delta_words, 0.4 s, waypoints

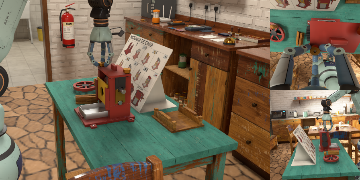R -130 329 1252, 1 100 0, -6 0 -100, 28, tips 0 -22 147, 19 12 147, -19 12 147. Base. Camera 540, 1 34 94, 100 -2 0

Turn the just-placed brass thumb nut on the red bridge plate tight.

R down 1 ccw 55 open 7t500497500i503501500m497502500 B500500500
